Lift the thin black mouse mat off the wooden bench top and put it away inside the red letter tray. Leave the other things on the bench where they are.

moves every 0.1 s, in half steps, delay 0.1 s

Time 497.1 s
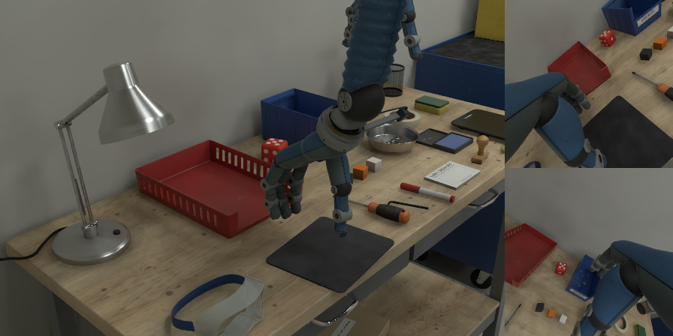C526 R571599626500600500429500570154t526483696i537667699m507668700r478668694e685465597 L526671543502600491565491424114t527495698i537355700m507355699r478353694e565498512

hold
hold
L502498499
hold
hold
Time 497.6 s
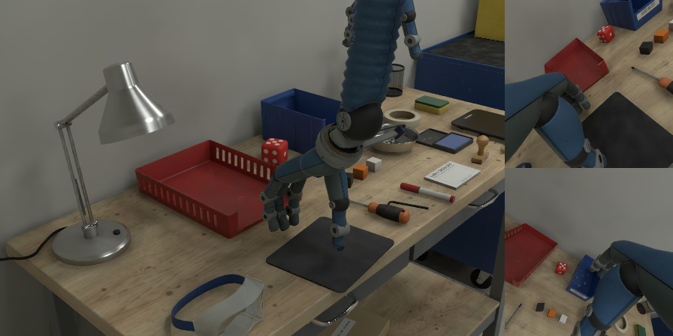C526 R572599626500600500429500570154t526483696i537667699m507668700r478668694e685465597 L525675544501600492565493424114t527495698i537355700m507355699r478353694e563501513

hold
hold
L504492498
hold
hold
hold
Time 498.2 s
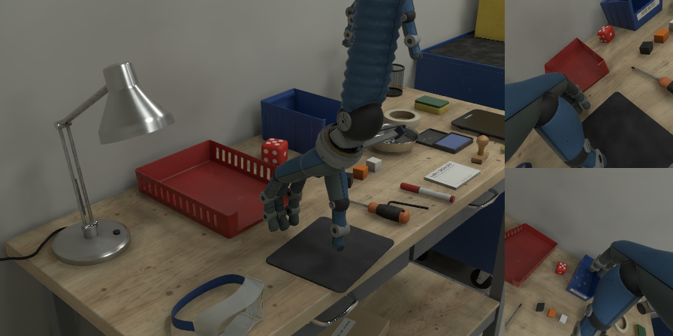C526 R571599626500600500429500570154t526483696i537667699m507668700r478668694e685465597 L525675543501600492565493424114t527495698i537355700m507355699r478353694e564500513

hold
L503510501
L504524503
L504532503
L503528501
L510516493
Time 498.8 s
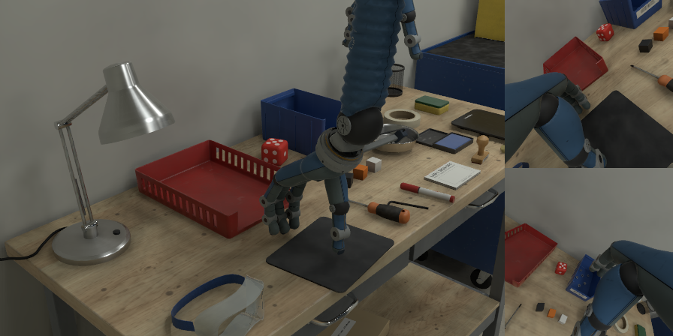C526 R572599626500600500429500570154t526483696i537667699m507668700r478668694e685465597 L525678544501600492565493424114t527495698i537355700m507355699r478353694e563503514

L523506483
L537500471
L547500465i500501500
L553500462
L553496462i500502500e517502517
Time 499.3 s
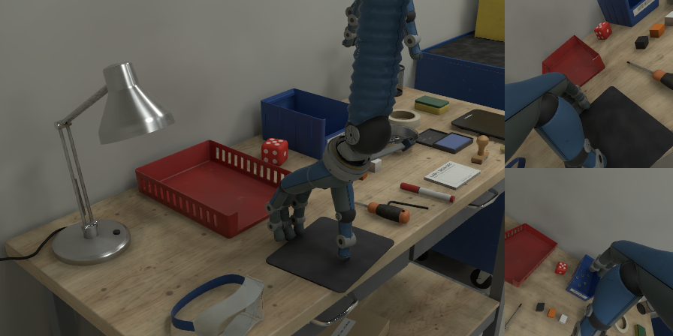C526 R572599626500600500429500570154t526483696i537667699m507668700r478668694e685465597 L529680541500600493565494424115t527495698i537353700m507354700r478353694e563505516

L542476472e519484507
L528456480500500500500t500498500i500501500r500504500e518466496
L535456479507496506500t500490500i500499500r500512500e515476500
L551470467518492514500r500512500e506510513
L571486454526490519500t500490500r500512500e498554529
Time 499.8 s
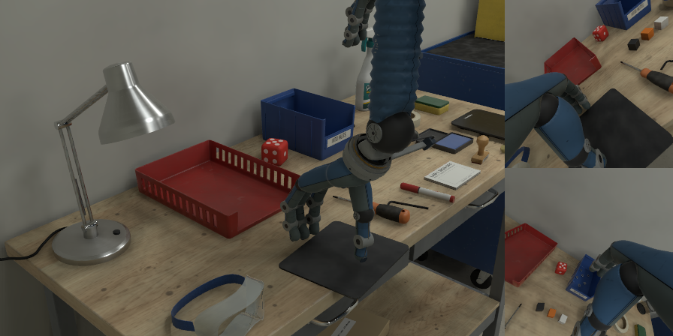C526 R572599626500600500429500570154t526483696i537667699m507668700r478668694e685465597 L537675535498600495566497425110t527490698i537354700m507354700r478361694e568501518

L580496445533488524500t500491500r500512500e482596537
L586498442534486526500t500492500r500511500
L586504442532486527500t500492500r500505500
L577512448532486527500t500503499i500501500r500485500
L569522454531488528500t500497499i500506500m500504500r500485500
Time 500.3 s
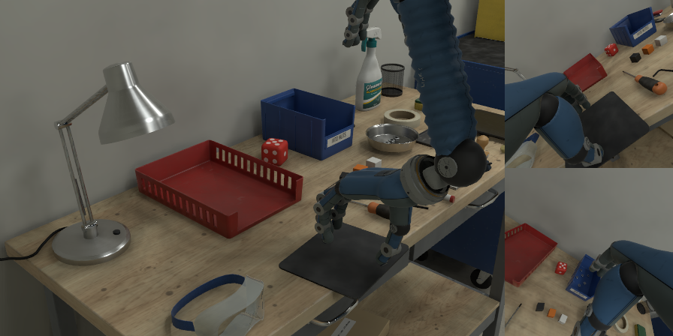C526 R572599626500600500429500570154t526483696i537667699m507668700r478668694e685465597 L552674526479596516570526434097t527477698i537354700m507354700r478375694e564526526

L553536462531490528500t499499500i500507500m500507500r500505500
L540548468527492529500i500512500m500512500r500512500e503706512
L527554472522494523500t500498500i500512500m500512500r500512500e555678534
L518546478515496517500t500498500i500512500m500512500e612632565
L513530490511496515500i500512500m500512500r500502500e655590586
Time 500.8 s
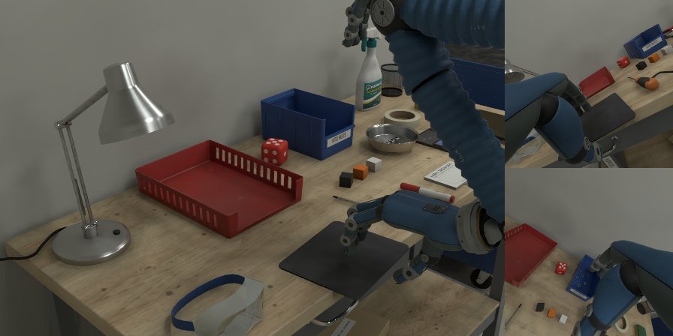C526 R571599626500600500429500570154t526483696i537667699m507668700r478668694e685465597 L559680521461587530567549445084t526476698i537366700m507366700r478375694e563560528

L511516499509496514500t500498500i500505500m500505500e645562574
L510514502508496512500t500498500i500504500m500504500e617550551
L507512501505496511500t501490499i500505499m500502499e582540528
L504510500t500501500i500501500m500501500e551526514
L504504498501498506500t500501500i501500500m500501500e527510510
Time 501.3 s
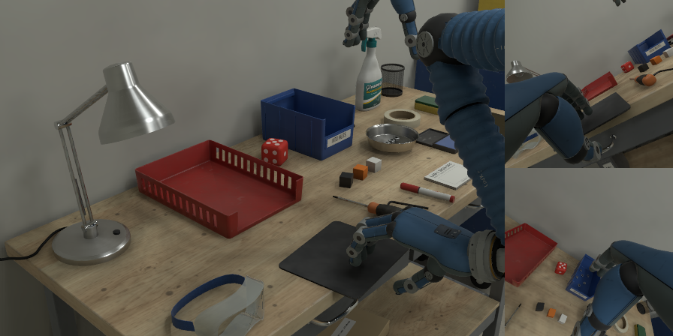C526 R572599626500600500429500570154t526483696i537667699m507668700r478668694e685465597 L560685520454581537564558450069t527472698i537378699m507377699r478377694e587577540

Le511498506
hold
hold
Li499500500
hold
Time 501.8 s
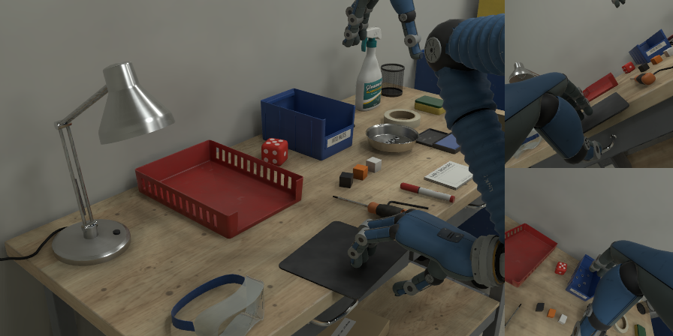C526 R572599626500600500429500570154t526483696i537667699m507668700r478668694e685465597 L560685520452580536563560451069t527473698i537378699m507378699r478377694e591579541

hold
L501498497
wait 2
L493498503r500503500e488488499
L484498512t500494500i500503500m500501500r500506500e476478496
L472496520t500497500m500503500r500503500e458466491
L467494524t500496500i500504500m500505500r500506500e444458484
L469492523t500496500i500504500m500505500e445460482
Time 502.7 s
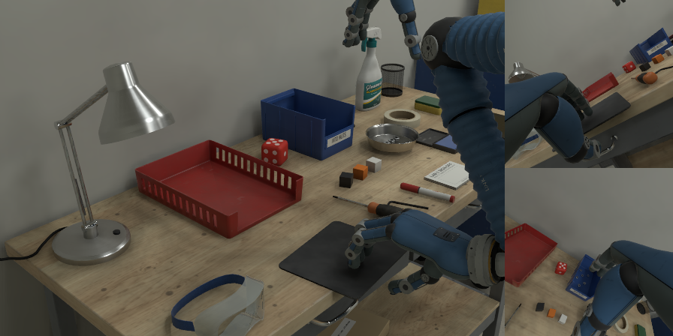C526 R572599626500600500429500570154t526483696i537667699m507668700r478668694e685465597 L558686521452580536563560451064t527469698i537380699m507379699r478381694e588577540

L475488518502502499500i500504500m500505500r500506500e454462486
L487488510t500496500i500504500m500505500e472474491
L496488502t500496500i500504500m500505500r500505500e482482495
L504490498i500504500m500505500
L505490496t500492500i500504500m500505500r500506500
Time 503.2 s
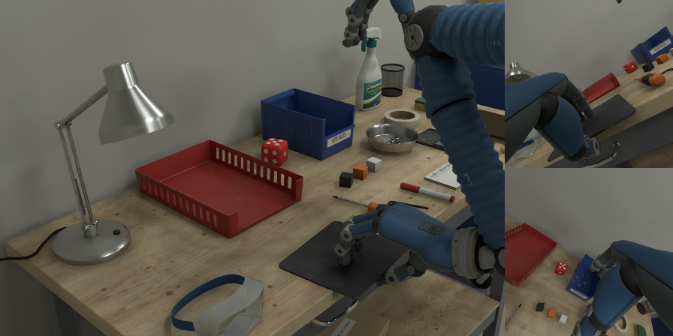C526 R572599626500600500429500570154t526483696i537667699m507668700r478668694e685465597 L553684525452580537563560451051t527464698i537386699m507388699r478389694e580571538

L507492497t499496500i500504500m500505500
L507492497t499493500i500508500m500505500r500506500
L505490497i500504500m500505500
L505490496t500496500i500504500m500505500r500505500
L502490499t500496500i501504500m500505500
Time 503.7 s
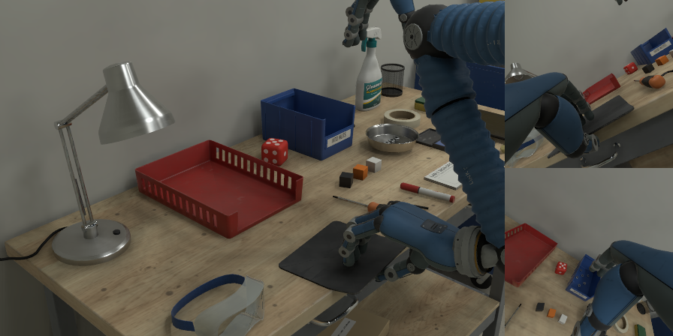C526 R572599626500600500429500570154t526483696i537667699m507668700r478668694e685465597 L554683524452580537563560451035t526456698i536394699m507396699r478397694e580571538

L502490499t500495500m500505500r500505500
L498490501t500495500i500504500m500505500
L498490501t500495500i500504500m500505500r500506500
L498490501t500495500i500504500m500505500
Lt500495500i500504500
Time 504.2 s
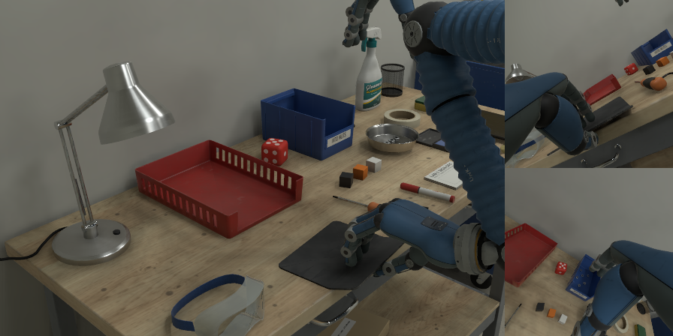C526 R572599626500600500429500570154t526483696i537667699m507668700r478668694e685465597 L554682524452580537563560451024t526451698i537399700m507403699r478403694e579570538

L502492499t500495500i500504500
Lt500498499i500501500
Lt501492498i500504499m500503499r500504500
Lt501484495i500508497m500506498r500505500
L502498499t502475491i499514495m500508497
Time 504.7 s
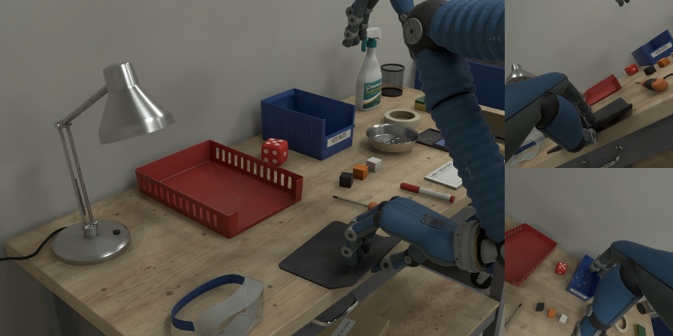C526 R572599626500600500429500570154t526483696i537667699m507668700r478668694e685465597 L553681524452580537563560451010t527442697i537405699m507407699r478408694e579569538

Lt502477491i499512495m500507497
L502498499t502482493i499511496m500507497r500504498
hold
Lr500505498
Lr500504499
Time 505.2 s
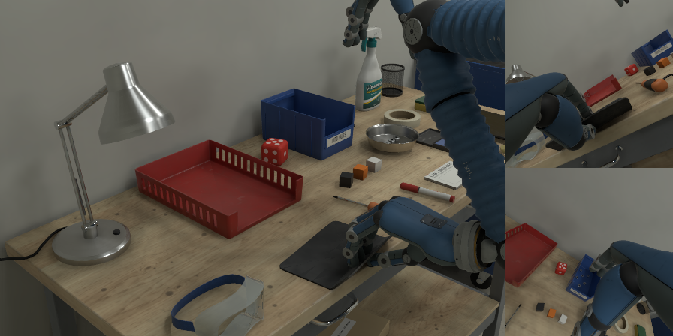C526 R572599626500600500429500570154t526483696i537667699m507668700r478668694e685465597 L553681525452580537563561451000t527434694i536409697m507410698r478411693e579569538

Li500512496m501507497
hold
hold
L496482502e480472494
L490464507e460448486
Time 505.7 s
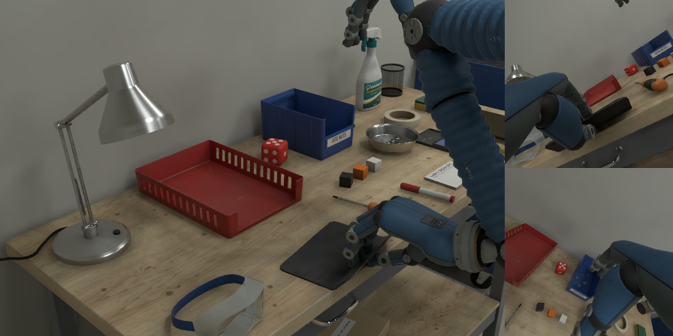C526 R572599626500600500429500570154t526483696i537667699m507668700r478668694e685465597 L553681525452580537562561451000t527434695i537410698m508410698r478412693e580569538

L481440516e462418489
L472424524499502498500
L459410535
L451400541499504498500e471344480
L442394547499504498500e473330471
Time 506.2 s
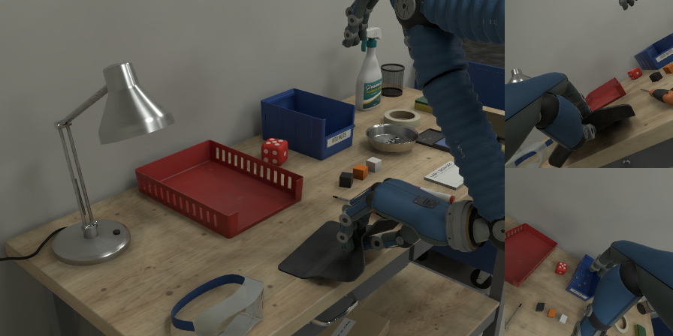C526 R572599626500600500429500570154t526483696i537667699m507668700r478668694e685465597 L549671528453580536563560450000t527433694i537409698m508411698r478415693e575554537

L440390550499504498500
L436388552498504496500e493312452
L435384555497504495500e495304434
L436382556495504494500e508302423
L435380559495504494500e533310425
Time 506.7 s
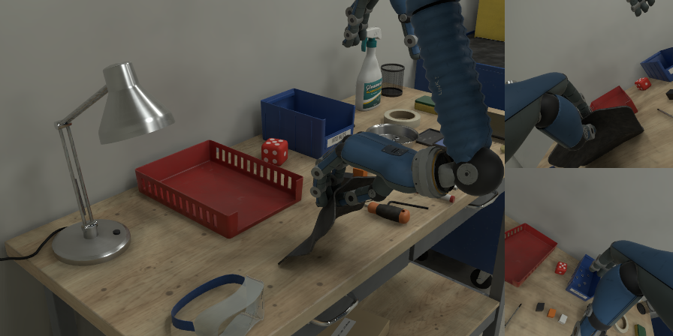C526 R572599626500600500429500570154t526483696i537667699m507668700r478668694e685465597 L536650538456582536563557448000t527433694i537410698m508411698r478415692e572519529

L432384563495504494500e551330430
L428390569496504495500
L421404577496504497500
L415422584499504498500
L408444592
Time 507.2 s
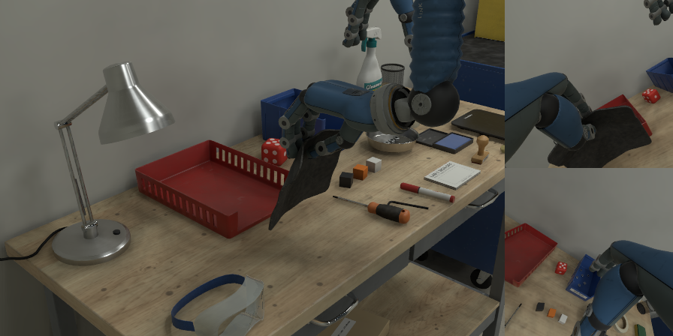C526 R572599626500600500429500570154t526483696i537667699m507668700r478668694e685465597 L522629551461586533564551443000t527433694i537410698m508411698r478415692e580485515

R502498499 L406464597501502502500
L403480600
L404490602504502503500t501484494i500513495m500507497
L405496604504502505500
L407498603e463564530
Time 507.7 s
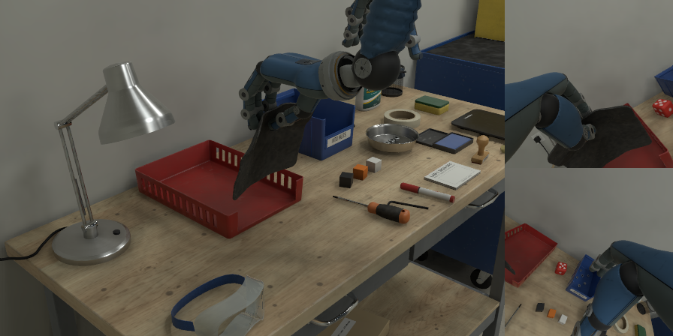C526 R571599626500600500429500570154t526483696i537667699m507668700r478668694e685465597 L503623570463587533564549441000t527433694i537410698m508411698r478415693e580481511

L407498603505502506500e465568534
L407498603
L407500603505502506500
L404500602
L406500601505502506500
